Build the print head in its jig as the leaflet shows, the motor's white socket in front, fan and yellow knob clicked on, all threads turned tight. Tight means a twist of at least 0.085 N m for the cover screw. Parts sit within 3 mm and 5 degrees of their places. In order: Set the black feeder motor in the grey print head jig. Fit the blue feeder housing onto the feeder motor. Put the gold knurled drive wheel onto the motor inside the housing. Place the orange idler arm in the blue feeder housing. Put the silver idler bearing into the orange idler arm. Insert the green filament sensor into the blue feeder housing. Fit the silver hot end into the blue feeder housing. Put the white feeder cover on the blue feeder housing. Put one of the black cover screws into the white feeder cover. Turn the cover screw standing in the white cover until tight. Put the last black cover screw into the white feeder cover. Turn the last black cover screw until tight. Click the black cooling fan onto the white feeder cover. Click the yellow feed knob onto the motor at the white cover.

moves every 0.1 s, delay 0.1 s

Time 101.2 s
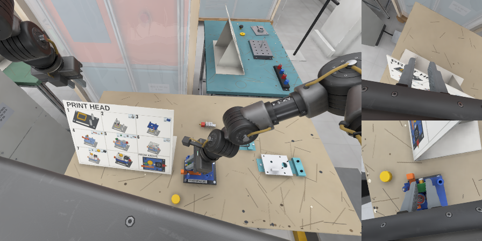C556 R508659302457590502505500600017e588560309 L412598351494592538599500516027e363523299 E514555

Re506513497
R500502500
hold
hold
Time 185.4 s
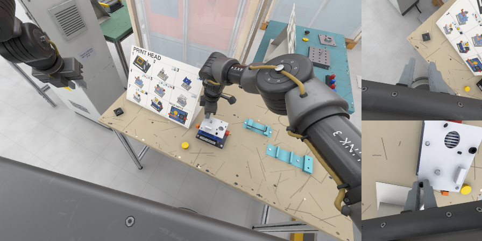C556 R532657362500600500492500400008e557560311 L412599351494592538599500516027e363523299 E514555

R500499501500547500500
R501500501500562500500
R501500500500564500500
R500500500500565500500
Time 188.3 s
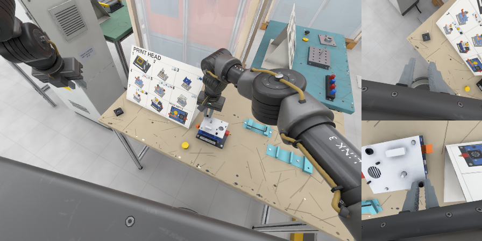C556 R532657363500600500402500518012e555566310 L412599351494592538599500516027e363523299 E514555

R500500500500436500500
R500500500500436500500
R500500499500436500500
R500499499500436500500e502490502
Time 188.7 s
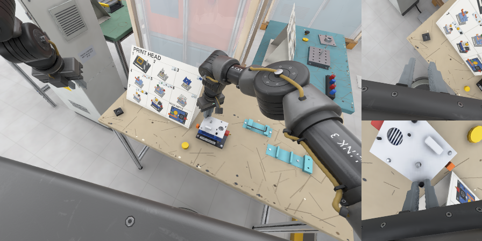C556 R532657363500600500422500438012e556562311 L412599351494592538599500516027e364523299 E514555

R500499499500436500500e501496501
R500499499500448500488
R500500500500472500500
R500500500500491500500
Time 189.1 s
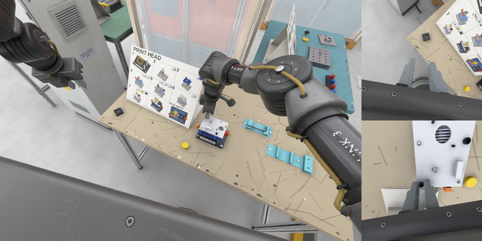C556 R532657362500600500481500402012e557561311 L412599351494592538599500516027e363523299 E514555

R500500500
hold
hold
R500500500500513500500
R500500500500536500500
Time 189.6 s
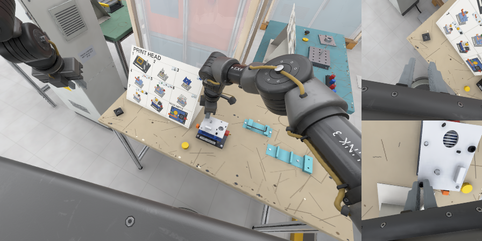C556 R532657362500600500489500401008e556561311 L412599351494592538599500516027e363523299 E514555

R500500500500555500500
R500500501500564500500
R500500501500564500500
R500500500500565500500e498508498
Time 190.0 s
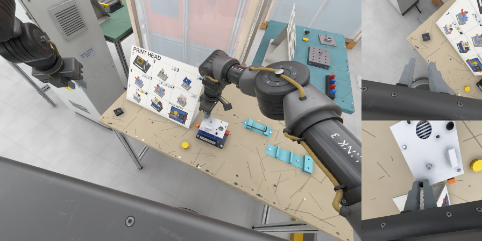C556 R532657362500600500435500424008e555565310 L412599351494592538599500516027e363523299 E514555

R500500500501565500500e503503499
R500500500500565500500e503500499
R500501500500565501500
R500501500500565501500
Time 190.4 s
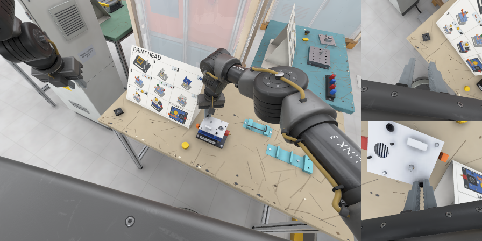C556 R532656363500600500401500511008e555567310 L412598351494592538599500516027e363523299 E514555

R500500499501553500500
R500500499500530500500
hold
hold
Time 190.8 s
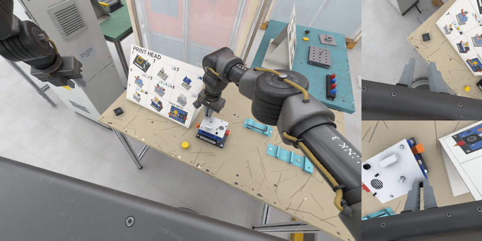C556 R532656362500600500424500565008e555568310 L412598351494592538599500516027e363523299 E514555

hold
R500500500500499500510
R500500500500500500504
hold
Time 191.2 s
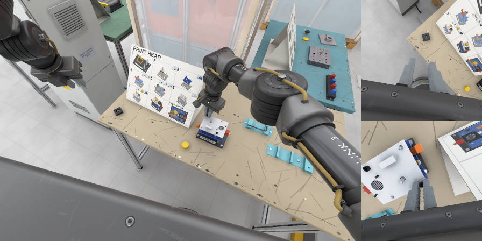C556 R532656362500600500424500564018e554568310 L412598351494592538599500516027e363523299 E514555

hold
hold
hold
R500500500500489500500
R500500500500469500500
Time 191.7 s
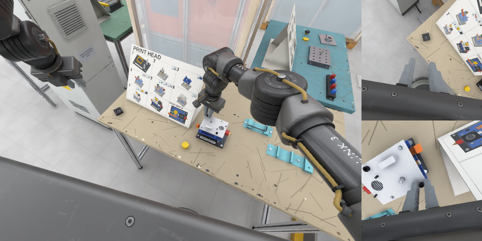C556 R532656362500600500423500564012e555568310 L412598351494592538599500516027e363523299 E514555

R499500500500452500500
R500500500500446500500e503489501
R500499500500445500500
R501499500500445500500
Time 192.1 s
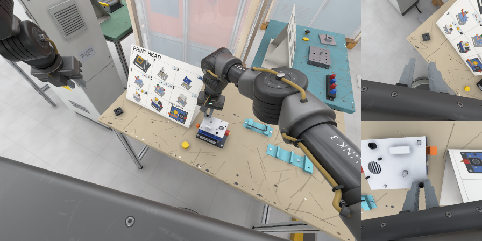C556 R532657363500600500400500509012e555565310 L412598351494592538599500516027e364523299 E514555

R499500500500445500500
R500500500500445500500
R499500499500444500500
R500499499500444500500
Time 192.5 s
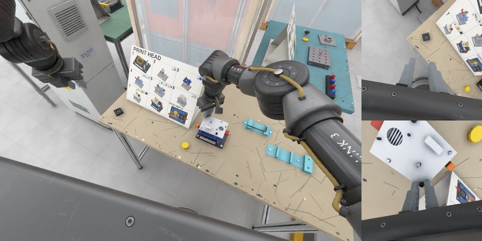C556 R532657362500600500420500440012e556562311 L412599351494592538599500516027e363523299 E514555

R500499499500445500500e501496501
R500499500500445500500
R500500499500456500488e500503501
R500500500500475500500
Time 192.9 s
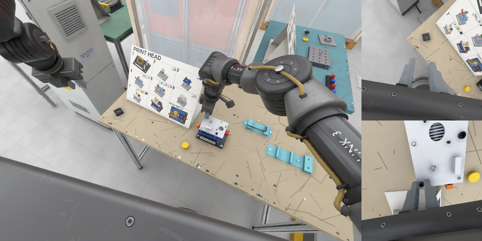C556 R532657362500600500471500404012e556561311 L412599351494592538599500516027e363523299 E514555

hold
R501500500500499500500
hold
hold
R501500501500513500500
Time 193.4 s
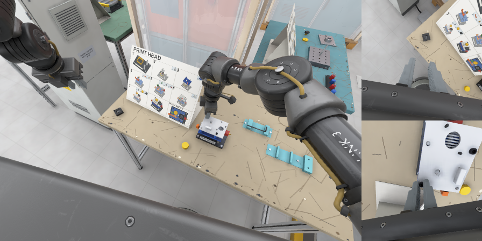C556 R532657362500600500494500400008e556561311 L412599351494592538599500516027e364523299 E514555

R501500501500536500500
R500500501500556500500
R500500500500564500500
R500500500500564500500
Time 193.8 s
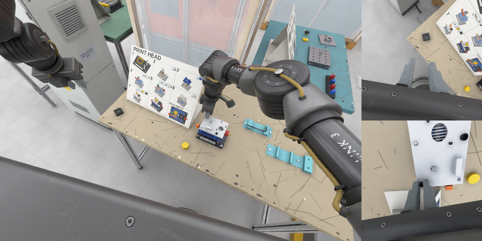C556 R532657363500600500455500410008e555564310 L412599351494592538599500516027e363523299 E514555

R500500500500565500500e499505498
R500500499500565500500
R501500499500565500500e503499500
R501501499500565500500
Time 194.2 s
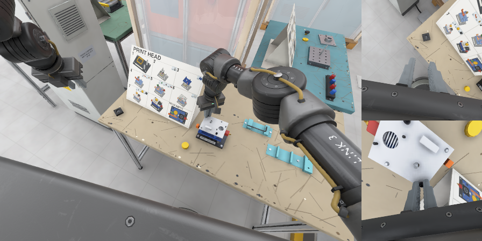C556 R532657363500600500403500475008e554567310 L412599351494592538599500516027e363523299 E514555

R501500500500565500500
R500500500500552500500
R500501500500529500500
hold
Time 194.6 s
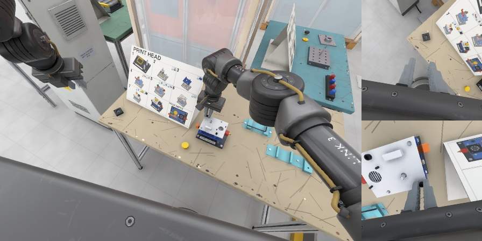C556 R533657363500600500418500558008e553569309 L412599351494592538599500516027e363523299 E514555

hold
hold
R500500500500500500510
R500500500501500500504
hold
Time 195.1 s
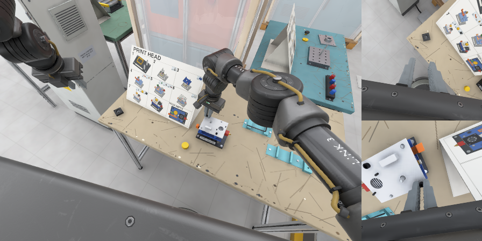C556 R533657363500600500421500561008e554569309 L412599351494592538599500516027e363523299 E514555

hold
R500500500500487500500
R499500500500465500500
R499500500500445500500e503492502
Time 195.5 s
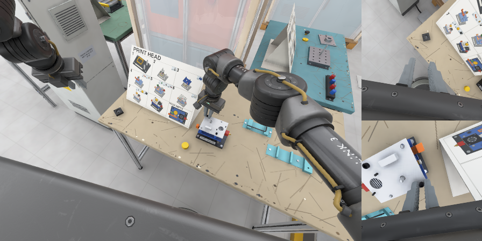C556 R533657362500600501418500558012e555569309 L412599351494592538599500516027e363523299 E514555

R500499500500437500500
R500499500500436500500
R500499500500436500500
R500500499500437500500e501486503
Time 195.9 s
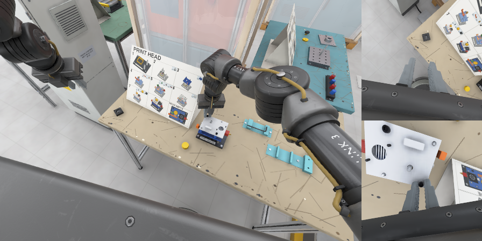C556 R532657363500600501401500484012e556566310 L412599351494592538599500516027e364523299 E514555

R500500499500437499500
R500500499500436499500e500491501
R499500499500436500500
R500499500500449500488e502501500
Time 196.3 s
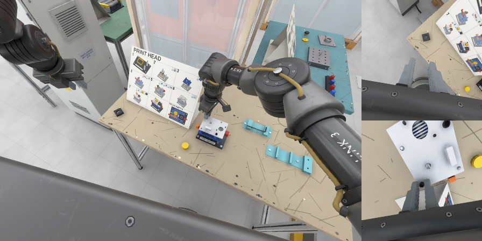C556 R532658362500600500456500410012e556561311 L412599351494592538599500516027e364524299 E514555

R501498500500472500500
hold
hold
R500501500500513500500
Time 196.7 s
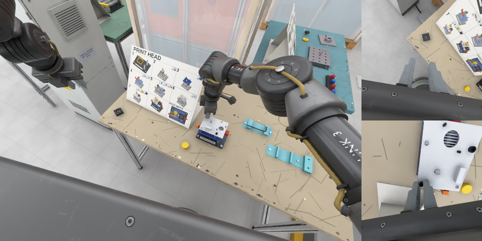C556 R532657362500600500490500401008e557561311 L412599351494592538599500516027e363523299 E514555

R500501500500536500500
R500501500500556500500
R501501500500564500500
R501501500500566500500
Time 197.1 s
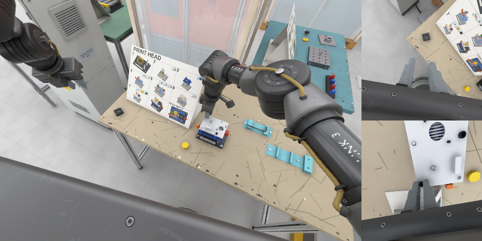C556 R532657363500600500444500417008e555565310 L412599351494592538599500516027e363523299 E514555

R501501500500565500500e498505498
R500501500500565501500
R500501499500565501500e503500501
R500501499500565501500
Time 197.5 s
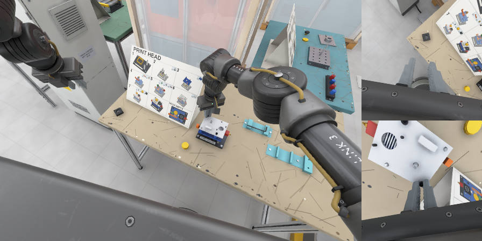C556 R532657363500600500401500490008e555567310 L412599351494592538599500516027e364523299 E514555

R501501500500565500500
R501501500500552500500
R500501500500529500500
hold
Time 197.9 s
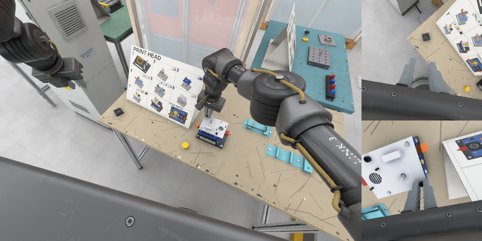C556 R533657363500600500421500561008e554569309 L412599351494592538599500516027e363523299 E514555

R500501500500501500500
hold
R500501500500499500510
R500501500500499500504
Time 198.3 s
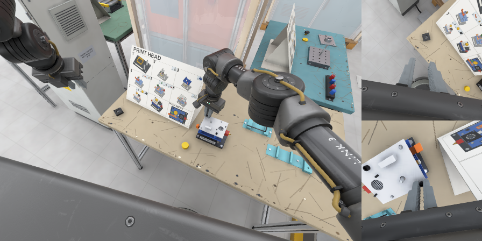C556 R533657363500600500423500564008e554569309 L412599351494592538599500516027e363523299 E514555

hold
hold
hold
hold
R500500500500496500500
